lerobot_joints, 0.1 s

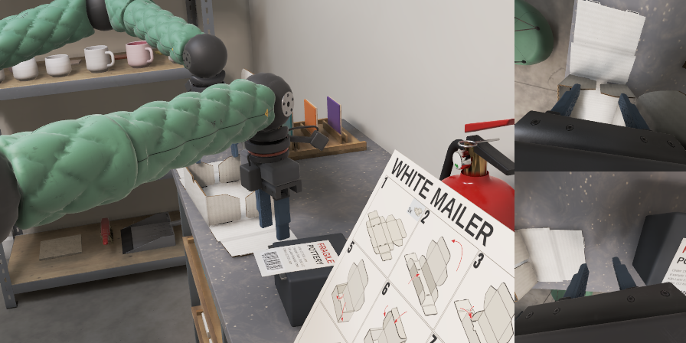R joints 103 54 -103 103 96 -84 30, 786 -314 864, 1 2 -100, 31 -95 -2, 44. L joints 104 33 -103 106 -81 82 -14, 742 50 873, 1 0 -100, 100 8 1, 70. Torso joints 496. Base. Camera 601 -1273 1331, 16 92 -36, 98 -19 -7
{"right_j1.pos": 102.6, "right_j2.pos": 54.0, "right_j3.pos": -103.1, "right_j4.pos": 102.7, "right_j5.pos": 96.4, "right_j6.pos": -83.9, "right_j7.pos": 29.8, "right_grip.pos": 40, "left_j1.pos": 103.7, "left_j2.pos": 33.1, "left_j3.pos": -102.7, "left_j4.pos": 105.6, "left_j5.pos": -81.3, "left_j6.pos": 81.7, "left_j7.pos": -14.4, "left_grip.pos": 64, "t1.pos": 496.0, "forward.pos": 0.0, "left.pos": 0.0, "turn_left.pos": 0.0}

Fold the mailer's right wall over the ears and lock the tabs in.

{"right_j1.pos": 102.3, "right_j2.pos": 53.5, "right_j3.pos": -105.7, "right_j4.pos": 102.3, "right_j5.pos": 95.6, "right_j6.pos": -82.3, "right_j7.pos": 38.2, "right_grip.pos": 40, "left_j1.pos": 103.5, "left_j2.pos": 33.1, "left_j3.pos": -102.9, "left_j4.pos": 105.4, "left_j5.pos": -81.2, "left_j6.pos": 81.7, "left_j7.pos": -14.5, "left_grip.pos": 64, "t1.pos": 493.8, "forward.pos": 0.1, "left.pos": -0.1, "turn_left.pos": 0.0}
